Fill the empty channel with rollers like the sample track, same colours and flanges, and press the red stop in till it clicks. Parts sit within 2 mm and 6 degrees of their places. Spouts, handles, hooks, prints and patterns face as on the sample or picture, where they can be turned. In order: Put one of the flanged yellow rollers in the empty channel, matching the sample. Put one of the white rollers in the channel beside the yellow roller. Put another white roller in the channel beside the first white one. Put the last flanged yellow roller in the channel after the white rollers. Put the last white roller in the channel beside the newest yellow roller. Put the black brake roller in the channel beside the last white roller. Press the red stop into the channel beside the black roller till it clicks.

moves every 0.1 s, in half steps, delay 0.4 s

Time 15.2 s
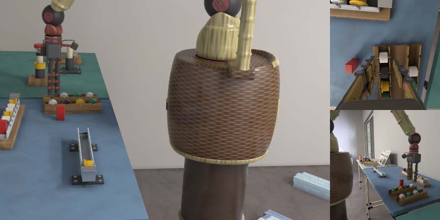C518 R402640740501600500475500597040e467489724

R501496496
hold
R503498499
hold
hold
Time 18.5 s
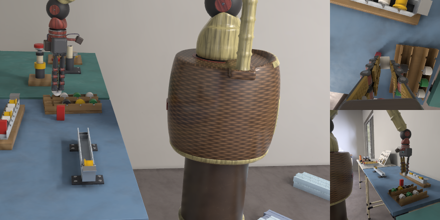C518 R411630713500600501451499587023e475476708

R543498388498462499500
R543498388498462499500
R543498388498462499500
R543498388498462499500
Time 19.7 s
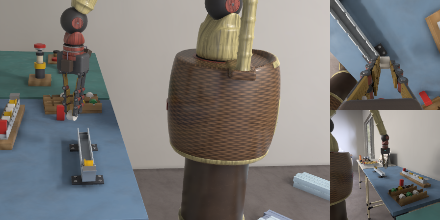C518 R436630647500600501405499530023e488471669

R541502389498462499500
R541512396498468499500
R537522407498474499500
R524532436498484499500
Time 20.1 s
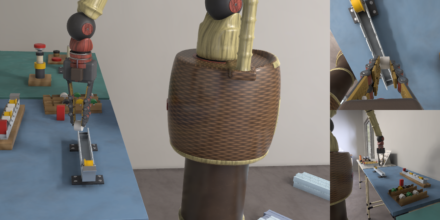C518 R445630621500600501400500501023e493473657

R511532468
R503518492
hold
R501496503
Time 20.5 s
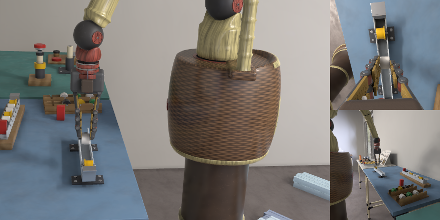C518 R452634604500600501401500483023e496479645

hold
hold
R502512501
R503526503500498500500
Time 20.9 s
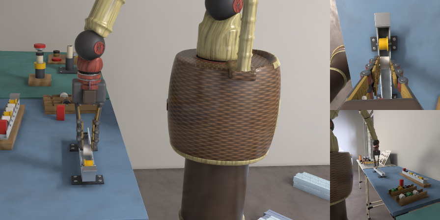C518 R452637602500600500402500482023e495481644

R504532506
R501522503
R501512503
R501508503500500500514
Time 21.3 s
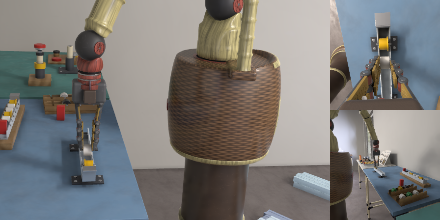C518 R453639601500600501402500482023e494483643

R504506501
R502504501
R502498501497500501500
hold
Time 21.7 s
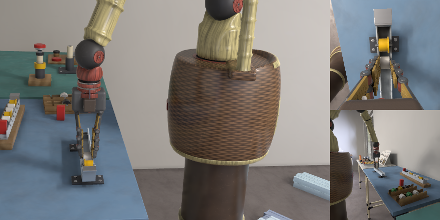C518 R453644602500600501402500482023e493486642

hold
hold
hold
hold
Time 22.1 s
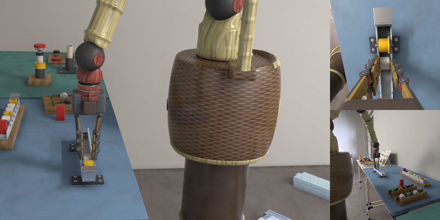C518 R453646602500600500402500482033e493486642

hold
hold
hold
R503496503
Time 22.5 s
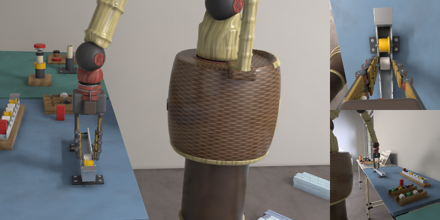C518 R453645602500600500402500482037e493486642

hold
hold
R501496503
hold
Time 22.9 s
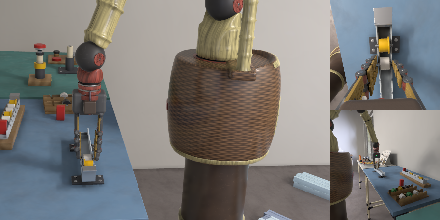C518 R453645602500600500402500482037e493486642

hold
hold
hold
hold
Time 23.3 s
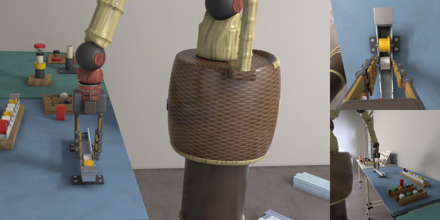C518 R453645602500600500402500482037e493486642

hold
hold
R503480503
R501462509500502500503
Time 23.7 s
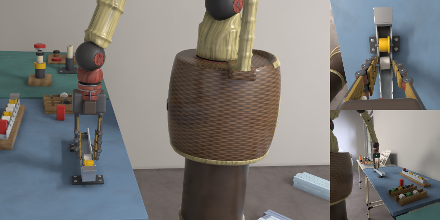C518 R453645602500600500402500482037e493486642

R493450533500506500500
R485452567500510500500
R477464596500518500500
R472476611500528500500
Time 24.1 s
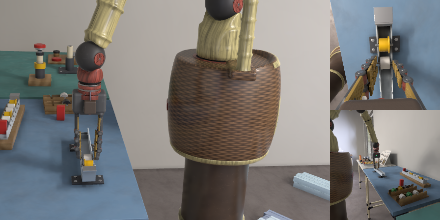C518 R453643602500600500402500482037e494484643

R471490619503532499500
R469496619502532501500
R471498619502532501500
R471496619502532501500
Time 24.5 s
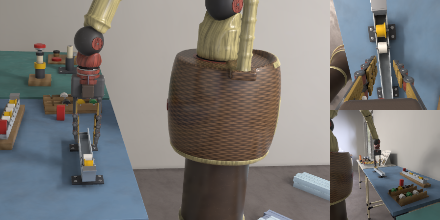C518 R449635616500600499400500491040e493476654

R471496619502532501500
R471498619502532501500
R471498621502532501500
R471498621502532501500
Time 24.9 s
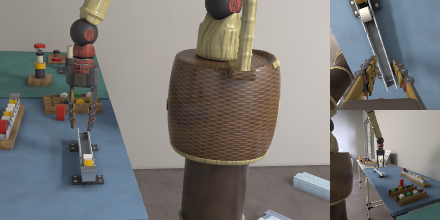C518 R442635642500600500401500517040e488473667

R469496620502532501500
R469496619502532501500
R469496619502532501500
R469498619502532501500
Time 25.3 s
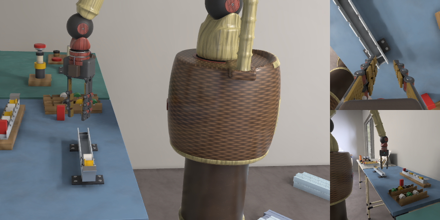C518 R436635663500600499406500535040e484473681

R469498620502532501500
R469498620502532501500
R469498620502532501500
R469496620502532501500
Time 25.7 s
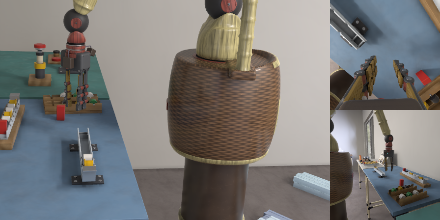C518 R429635690500600499418501558040e481473695

R471496621502532501500
R471496619502532501500
R469498619502532501500
R469498619502532501500
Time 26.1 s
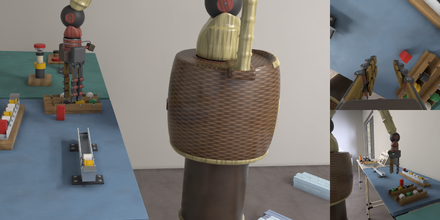C518 R423635713500600499433501574040e478475709

R469498620502532501500
R469500619502532501500
R472508611502530501500
R474516599504526501500
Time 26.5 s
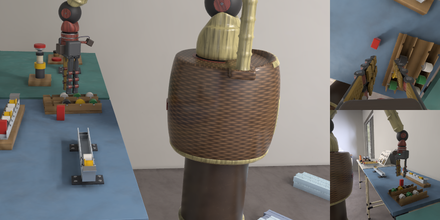C518 R417635734500600499449501586040e476479723

R483524568502518501500
R491524537502508501500
R498516512
hold
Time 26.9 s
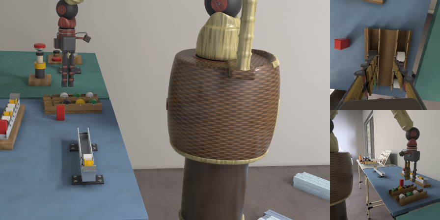C518 R410637760500600499471501596040e473486735

R501496496502500501500
R503496497
hold
R501510498
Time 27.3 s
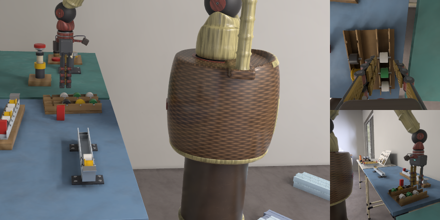C518 R409641765500600499474501597040e471490738

R500530494
R501540492
R500534494502500501500
R501520496502500501478
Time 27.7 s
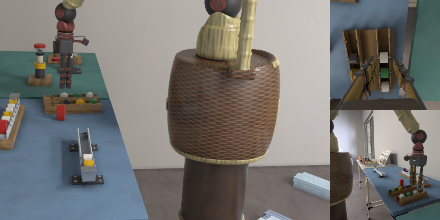C518 R409641765500600500474500597040e471490738

R503510497
hold
R503498499
hold
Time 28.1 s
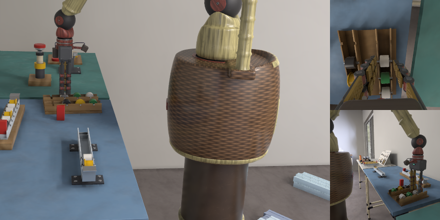C518 R409649764500600500474500597040e469495739

R501498498
hold
hold
Re490502503
